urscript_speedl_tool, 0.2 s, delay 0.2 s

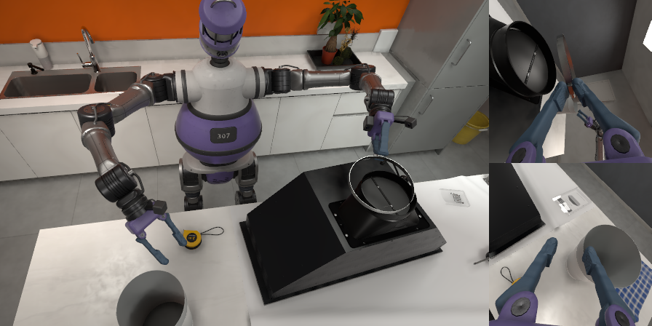R -137 706 306, 60 65 -47, -62 0 -79, 45. L 417 585 548, -22 15 -96, -6 -99 -14, 8. Camera 1034, 5 76 64, 100 -6 0

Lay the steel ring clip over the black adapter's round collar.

speedl(in_tool([-0.003, 0.025, 0.005, -0.06, 0.06, 0.00]), a=5) # right
rq_move(140) # right
speedl(in_tool([0.030, -0.004, -0.008, 0.00, 0.10, -0.03]), a=5) # left
rq_move(255) # left
